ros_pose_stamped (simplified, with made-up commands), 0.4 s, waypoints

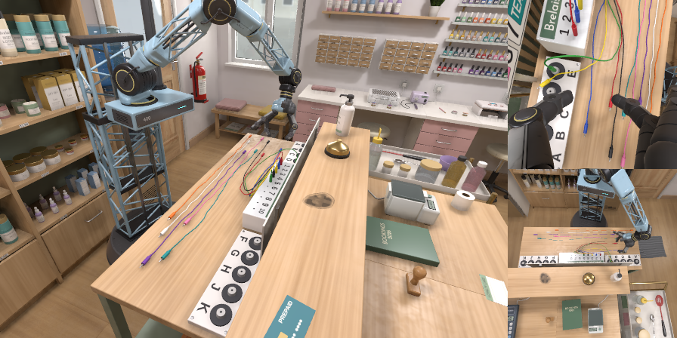R 611 350 142, 10 -41 -91, -94 -34 5, 68, tips 0 -47 174, 30 125 157, 0 45 175, -30 124 157. Camera 1168 -727 682, -46 72 -52, 83 56 4
pose: {position: {x: 0.6106, y: 0.3500, z: 0.1416}, orientation: {x: 0.802, y: -0.558, z: 0.159, w: 0.143}}
gripper: {position: 0.0683}
thumb: {thumb_x: 0.0000, thumb_y: -0.0466, thumb_z: 0.1738}
index: {index_x: 0.0303, index_y: 0.1246, index_z: 0.1569}
middle: {middle_x: 0.0000, middle_y: 0.0450, middle_z: 0.1751}
ring: {ring_x: -0.0303, ring_y: 0.1243, ring_z: 0.1567}

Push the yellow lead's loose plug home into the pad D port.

pose: {position: {x: 0.5765, y: 0.3280, z: 0.1200}, orientation: {x: 0.786, y: -0.614, z: -0.018, w: 0.070}}
gripper: {position: 0.0678}
thumb: {thumb_x: 0.0000, thumb_y: -0.0469, thumb_z: 0.1736}
index: {index_x: 0.0303, index_y: 0.1247, index_z: 0.1570}
middle: {middle_x: 0.0000, middle_y: 0.0449, middle_z: 0.1758}
ring: {ring_x: -0.0303, ring_y: 0.1245, ring_z: 0.1565}
